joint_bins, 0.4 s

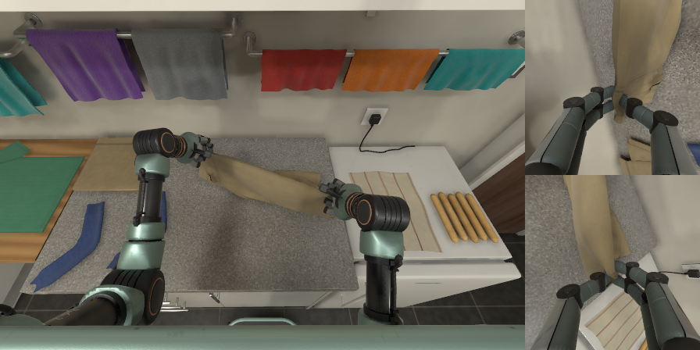R joints -13 -7 131 4 -80 19, 468 -190 330, 62 13 -77, 74 -42 52, 0, tips 0 -6 144, 12 7 145, -12 6 147. L joints 18 2 96 18 -76 -22, 638 182 330, 59 -28 -76, -70 30 -65, 0, tips 0 15 144, 12 -2 146, -12 -2 146. Torso joints 918. Base. Head 0 54. Camera 126 0 909, 58 0 -81, 0 -100 0

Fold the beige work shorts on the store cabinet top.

104 130 125 147 140 128 0 128 128 128 128 128 128 128 128 128 102 136 141 132 133 123 0 128 128 128 128 128 128 128 128 128 128 128 128 128 128 128
